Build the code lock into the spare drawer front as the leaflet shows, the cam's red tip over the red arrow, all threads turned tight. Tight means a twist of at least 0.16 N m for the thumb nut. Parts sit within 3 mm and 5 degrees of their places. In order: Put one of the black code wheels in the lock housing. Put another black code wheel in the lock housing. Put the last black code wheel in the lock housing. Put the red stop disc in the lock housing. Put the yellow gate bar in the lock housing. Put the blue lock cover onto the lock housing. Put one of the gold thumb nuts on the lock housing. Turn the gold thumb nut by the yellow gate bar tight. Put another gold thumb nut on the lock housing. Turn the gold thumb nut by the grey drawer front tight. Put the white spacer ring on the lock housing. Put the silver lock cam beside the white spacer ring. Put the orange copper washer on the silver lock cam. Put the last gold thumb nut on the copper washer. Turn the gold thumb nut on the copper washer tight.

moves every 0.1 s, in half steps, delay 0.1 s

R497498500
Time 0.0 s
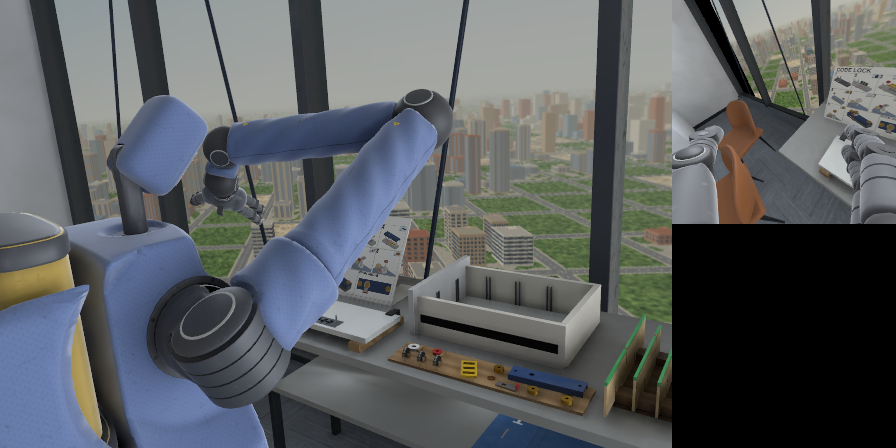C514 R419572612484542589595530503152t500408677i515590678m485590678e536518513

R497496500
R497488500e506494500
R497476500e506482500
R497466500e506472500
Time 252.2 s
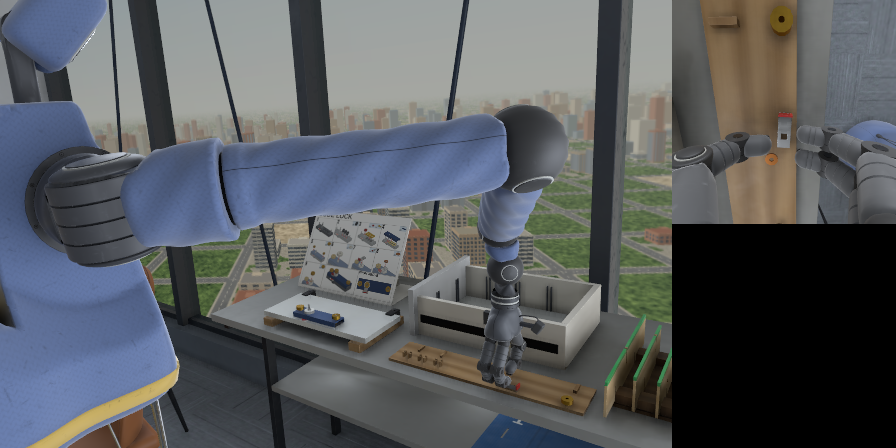C514 R583667526500600500431500428027t500474658i515524660m485524660e557525436

R496518501
R496510501
R497504500
R497502500
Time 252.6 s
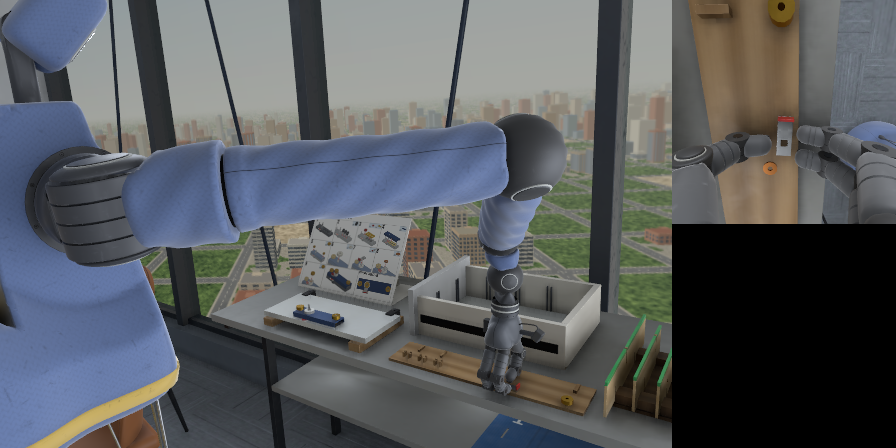C514 R583672526500600500431500428027t500474658i515524660m485524660e557528437

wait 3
Rt500501500i500501500
R497496500t500504500i500495500m500495500
R497494500
Rt500504500
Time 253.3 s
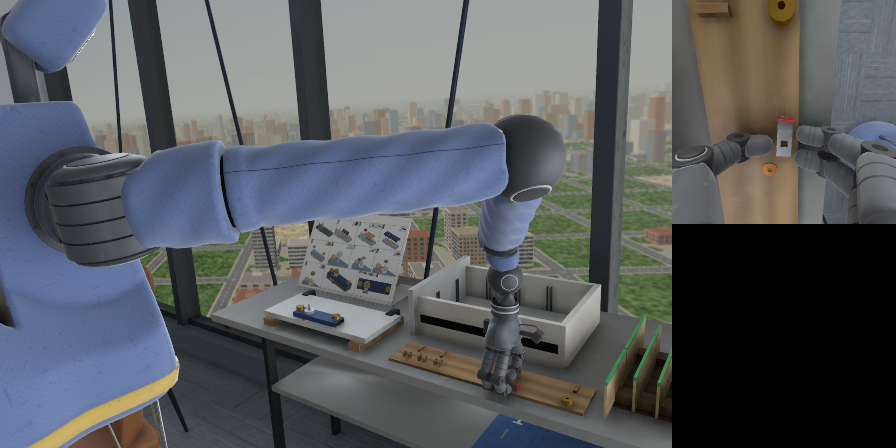C514 R583672526500600500431500428023t500476658i515522660m485522660e557528437

Rt500503500i500495500m500495500
Rt500503500i500495500m500495500
Rt500503500i500495500m500495500
Rt500504500i500495500m500495500
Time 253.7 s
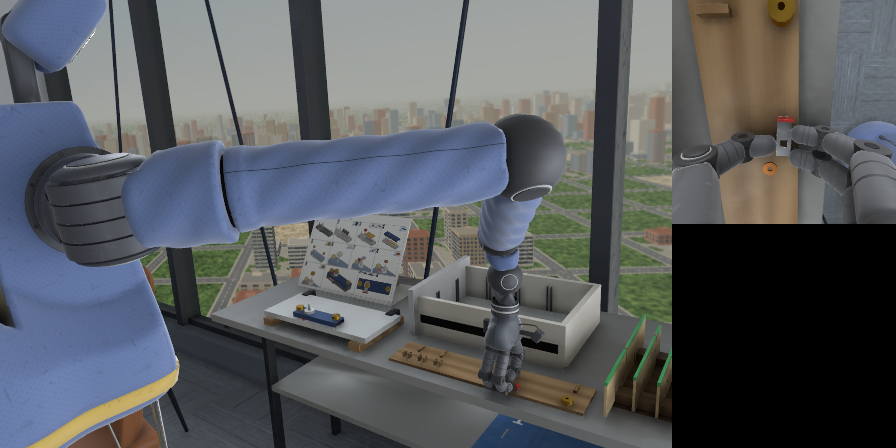C514 R583672526500600500431500428013t500480659i515515660m485516660e557528437

Rt500504500i500495500m500495500
Rt500500499i500499499m500500499
Rt500502498i500498498m500499498
Rm500499498
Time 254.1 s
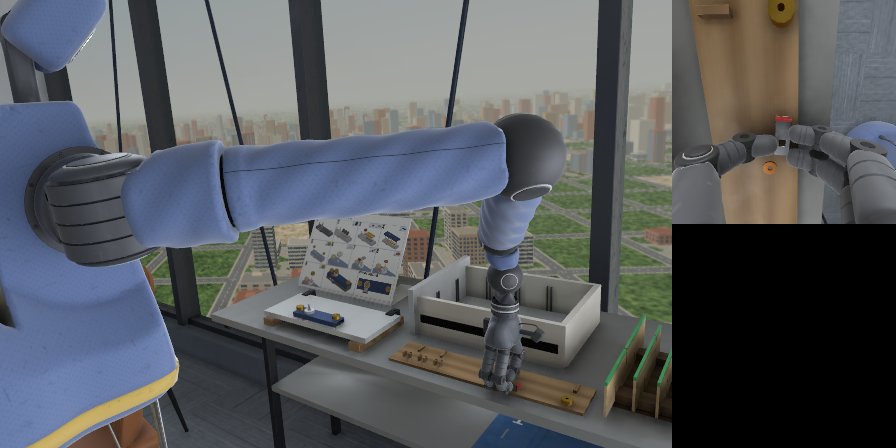C514 R583671526500600500431500428011t500481659i515514660m485514660e557528437

Rt500504498i500497499m500497499
hold
Rt500505498i500496499m500496499
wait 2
R497494500
R497492500
R497484500
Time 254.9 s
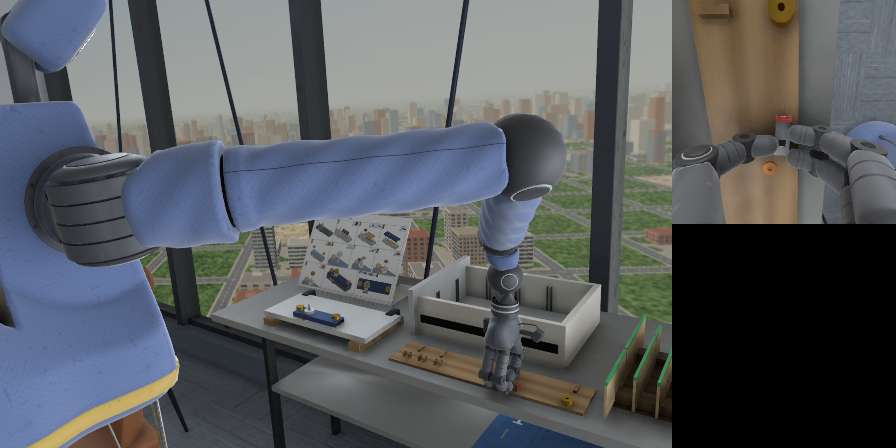C514 R583671526500600500431500428011t500481659i515514660m485514660e557528437

R497470500501502499500e500486494
R494432503510506493500e502466456
R486398508520510486500e501454421
R460402525530516482500
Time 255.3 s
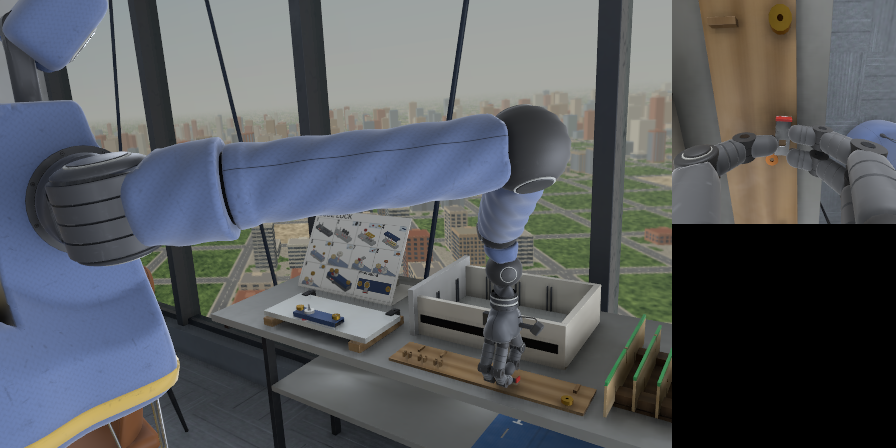C514 R582664527502600503429504430011t500481659i515514660m485514660e557523432

R431428547538520482500
R416456565547524485500
R409478572552526488500e499544436
R406486575557526495500e498556443
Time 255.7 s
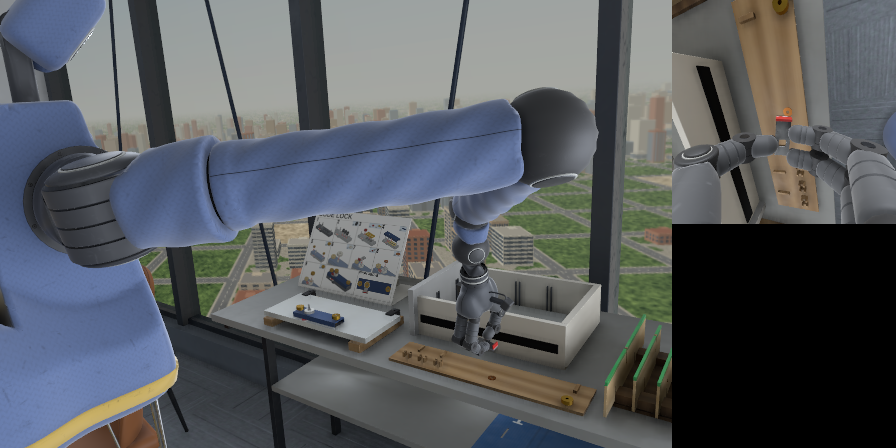C514 R568647539520592532421535449011t500481659i515514660m485514660e557523412

R404484574558524502500
R406488572556524512500
R406492572551522520500e497572486
R408496575541520527500e500560514
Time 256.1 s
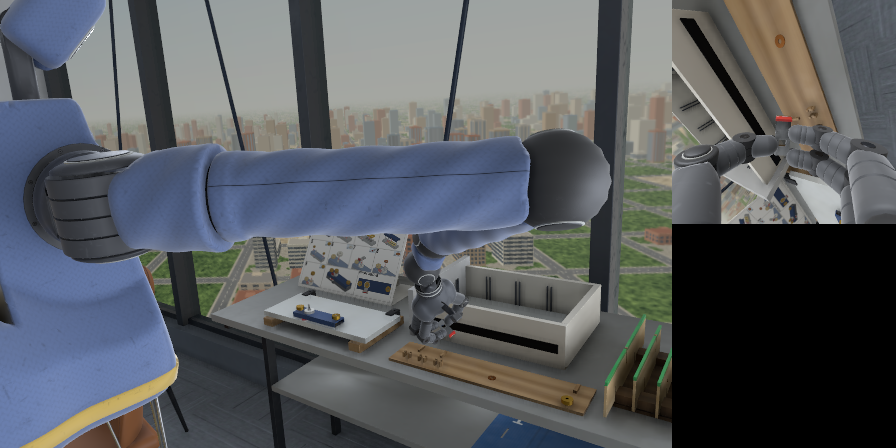C514 R551644554527577559414547478011t500481659i515514660m485514660e556534407

R408498578529520533500e502552540
R408498581521520538500e501544561
R407498579515520541500e500538569
R408498578511518540500e499534574
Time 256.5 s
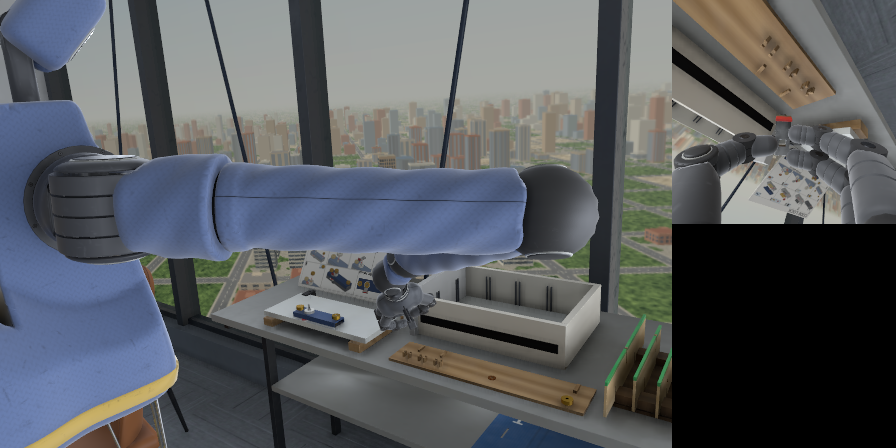C514 R530643573520567572403524505011t500481659i515514660m485514660e557545420

R408498578508518540500e496538576
R410498577505520540500e492530586
R410498577498520538500i500495497e490522596
R413498577487520535500e484500621
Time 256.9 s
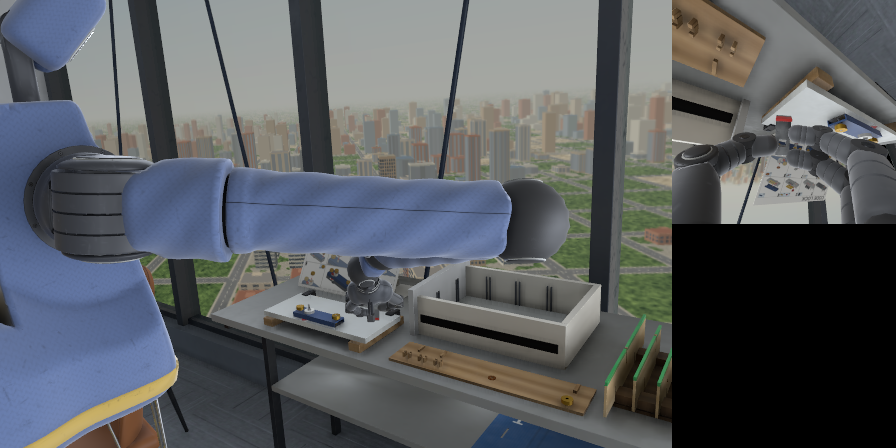C514 R512644589512567573402497519011t500481659i515514660m485514660e556550435

R416500574476520532500e474496640
R424500571467518526500e464494647
R430504563464518521500e456488646
R433502560463518516500e444474652
